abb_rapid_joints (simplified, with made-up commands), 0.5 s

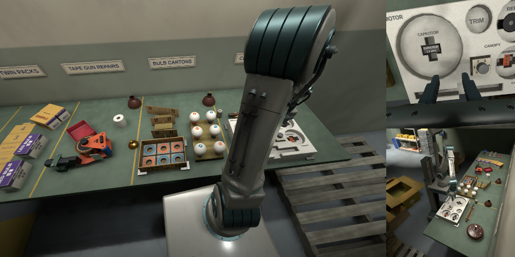R joints 10 17 -44 120 17 49 -56, 333 -299 143, 1 0 -100, -13 -99 -1, 40. Torso joints 514. Base. Camera -3 134 669, 60 -14 -79, -22 -98 0
MoveAbsJ [9.6,17.2,-44.2,119.8,16.6,48.9,-55.9], v10, fine, tool0;
g_MoveTo 40.5;
Set_torso [514.1];
Set_base [0.0,0.0,0.0];

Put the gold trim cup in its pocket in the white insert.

MoveAbsJ [-8.3,7.3,-41.3,129.6,7.3,45.4,-30.9], v300, fine, tool0;
g_MoveTo 37.5;
